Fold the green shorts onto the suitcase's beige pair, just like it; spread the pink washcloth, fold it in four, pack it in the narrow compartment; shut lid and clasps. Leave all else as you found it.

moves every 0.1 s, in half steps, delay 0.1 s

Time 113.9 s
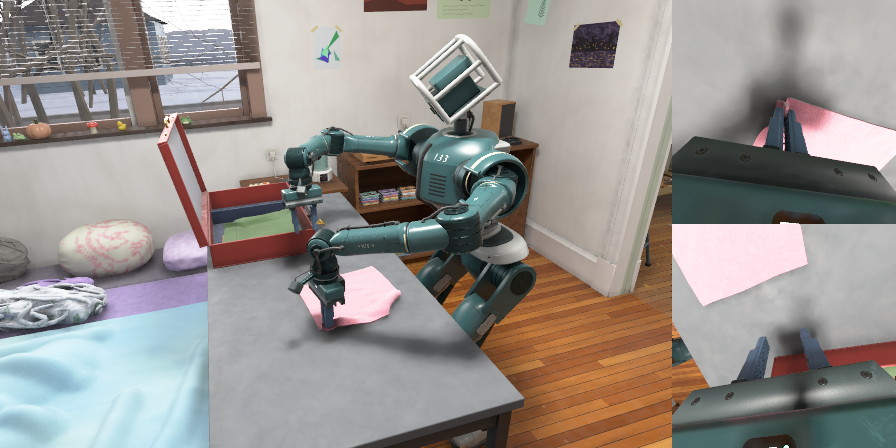C524 R473638540503600491405500468044e494589616 L490670466500600499456501590004e560599447

R501526442491496496500
R500528447490496499500
R499530450491496500500
R498536453495496499500
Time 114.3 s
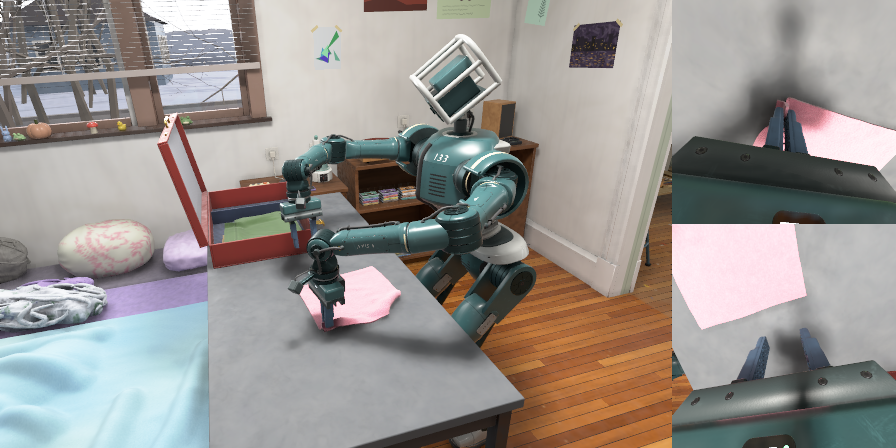C524 R473644526506599484407500465044e495594606 L489670466500600499456501590004e560599447

R498542453494496497500
R498548455494496497500
R498548460495496499500
R498548464495496499500
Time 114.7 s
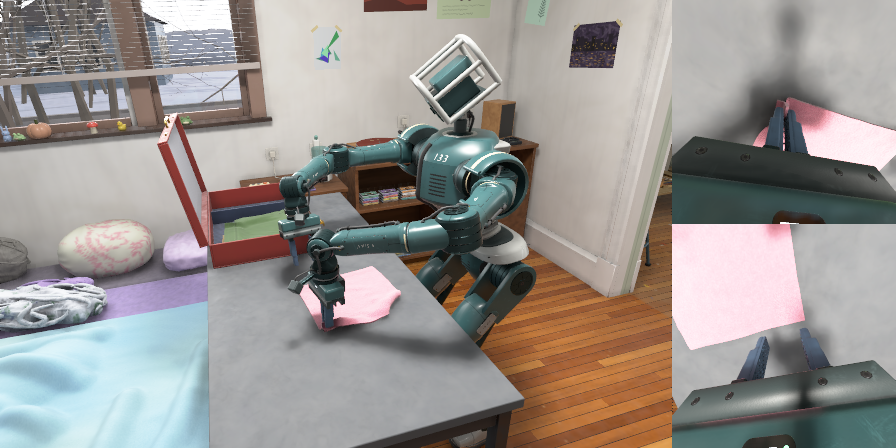C524 R473654516509598480408501462044e498600597 L489670466500600499456501590004e560599447

R499544473495498499500
R499540482495498499500
R500534488
R501528495
